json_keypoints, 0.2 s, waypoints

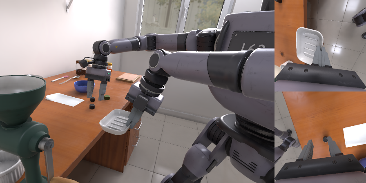R 450 -444 65, 16 18 -97, 66 -75 -3, 48. L 404 -188 77, 21 -24 -95, -62 72 -32, 3. Camera 616 165 332, -49 -80 -34, -87 49 12
{"right": {"points": [430.9, -466.2, 181.1, 427.6, -418.7, 65.8, 472.3, -470.2, 63.5]}, "left": {"points": [378.9, -159.3, 190.7, 397.1, -179.6, 73.3, 411.6, -196.2, 80.7]}}

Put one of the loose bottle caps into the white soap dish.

{"right": {"points": [422.0, -487.2, 174.7, 424.6, -438.6, 59.8, 469.0, -490.4, 59.2]}, "left": {"points": [378.6, -159.1, 191.1, 398.1, -180.6, 74.2, 410.7, -195.2, 80.8]}}
